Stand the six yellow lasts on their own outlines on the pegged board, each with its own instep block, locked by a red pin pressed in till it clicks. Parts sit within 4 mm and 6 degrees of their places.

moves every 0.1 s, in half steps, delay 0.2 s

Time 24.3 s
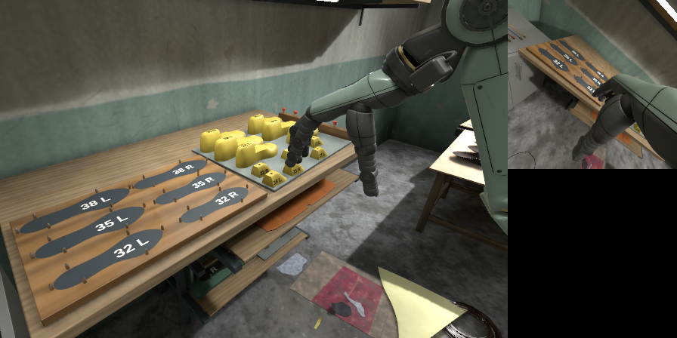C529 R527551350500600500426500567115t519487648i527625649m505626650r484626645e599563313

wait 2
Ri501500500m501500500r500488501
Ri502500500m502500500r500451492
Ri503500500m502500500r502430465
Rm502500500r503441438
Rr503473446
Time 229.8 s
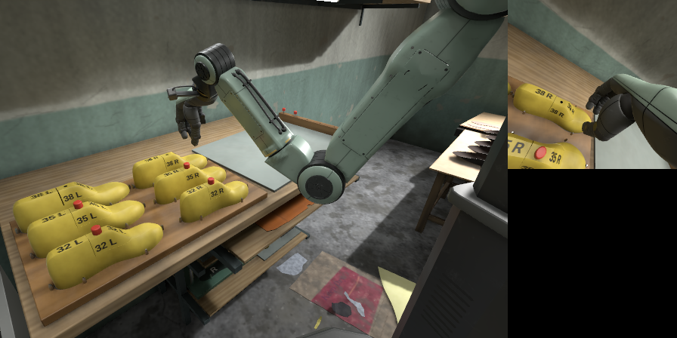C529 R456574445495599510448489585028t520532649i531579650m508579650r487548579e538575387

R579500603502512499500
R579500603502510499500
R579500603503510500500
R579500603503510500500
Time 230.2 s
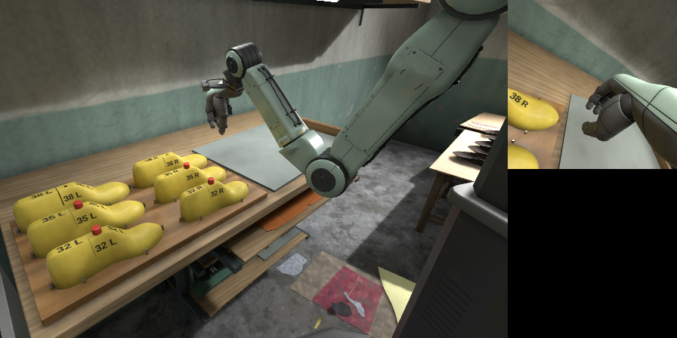C529 R474574468496599511455488589028t520532649i531579650m508579650r487548579e544576395

R578500602501510502500
R578498602501512502500
R580500602502512499500
R579500603502510499500
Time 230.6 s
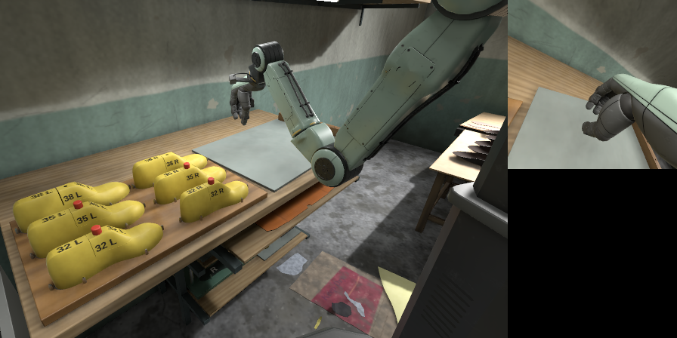C529 R491574491496599511462488592028t520532649i531579650m508579650r487548579e550574404

R578500602503510500500
R579500603503510500500
R579500603503510500500
R579498603503510500500
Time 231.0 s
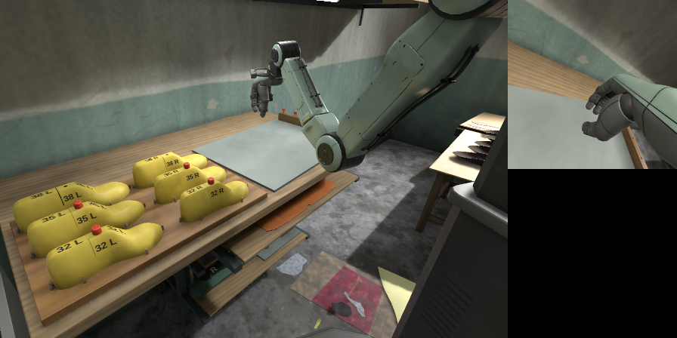C529 R509574514497599512469488594028t520532649i531579650m508579650r487548579e554570416

R579498603503512500500
R578500602503512500500
R578502602503510500500
R576504603503510500500
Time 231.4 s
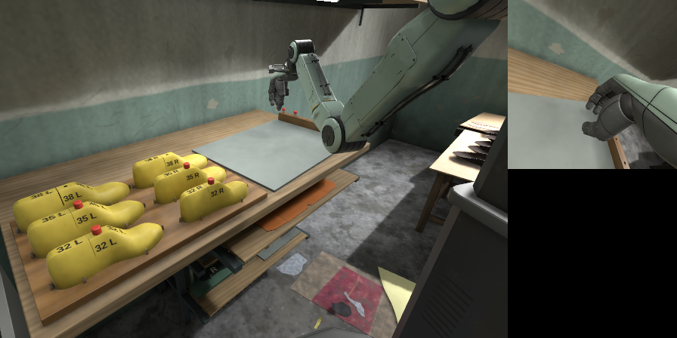C529 R527574537498599512477487596028t520532649i531579650m508579650r487548579e560563429

R575508602503510500500
R566518588503508500500
R553526570503508500500
R533530545
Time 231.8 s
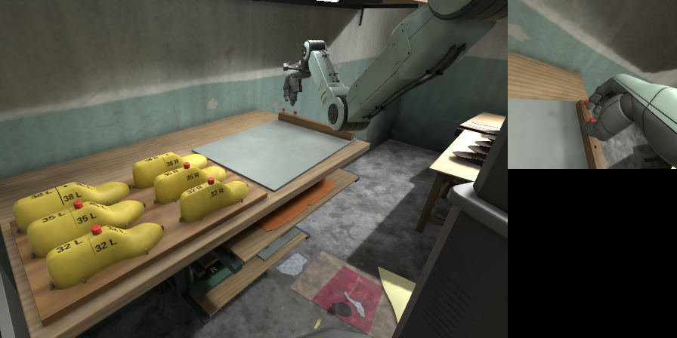C529 R543576558498599512483487598028t520532649i531579650m508579650r487548579e566553442

R514528524504502499500
R502522509
R498512501
hold
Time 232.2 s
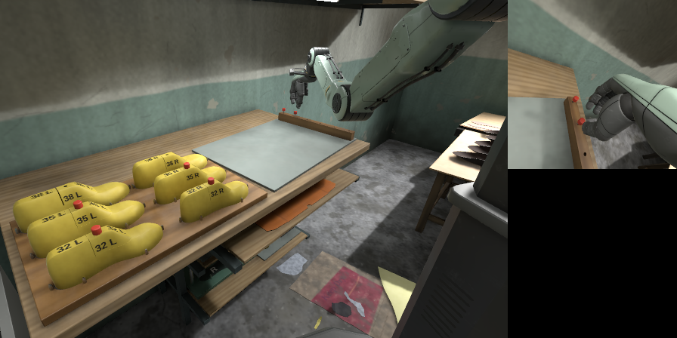C529 R548582565498599514485486598028t520532649i531579650m508579650r487548579e568549445

hold
hold
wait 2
R497512500498502501500
R497524500
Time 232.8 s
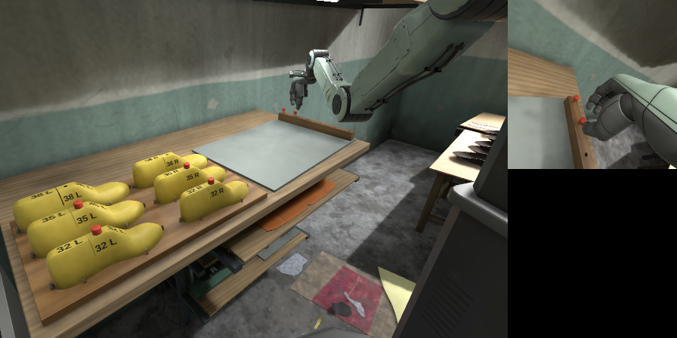C529 R548583565498599514486486598028t520532649i531579650m508579650r487548579e568550445

R499532498
R500532500
R500526500
R500518500
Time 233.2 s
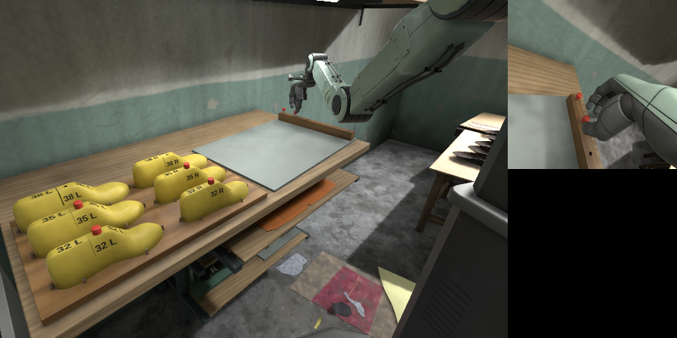C529 R548588565498599513486486598028t520532649i531579650m508579650r487548579e568551444

hold
hold
hold
R500500500
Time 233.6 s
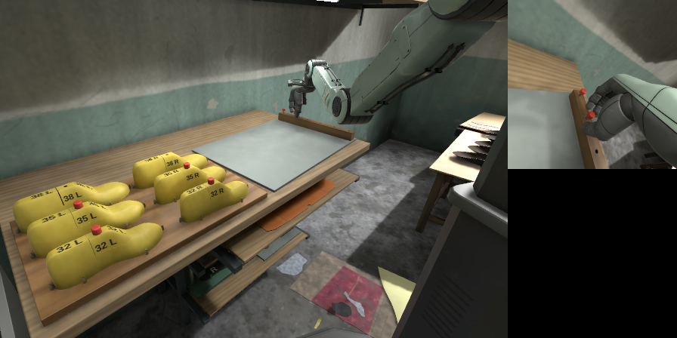C529 R548592565498599513486486598028t520532649i531579650m508579650r487548579e568551444

Rt500501500i500499500m500499500
Rt500505500i500495500m500495500
hold
Rt500505500i499495500m500495500
Rt500504500i499495500m500495500
Rt500504500i500495500m500495500
